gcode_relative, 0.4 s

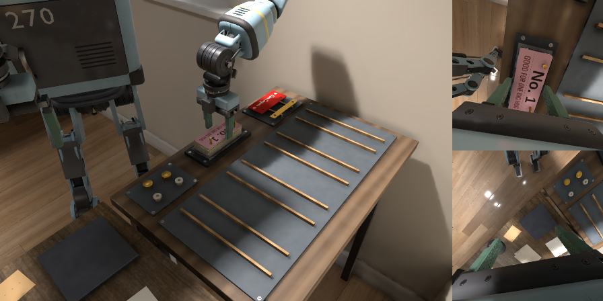R 425 -80 254, 0 0 -100, 0 100 0, 110. L 228 333 50, 0 1 -100, 87 50 0, 65. Base. Camera 976 110 627, -73 24 -64, 32 95 -2

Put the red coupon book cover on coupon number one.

T2 G91 G1 X-31.8 Y47.9 Z27.0 A0.0 B0.0 C0.0 S76.1
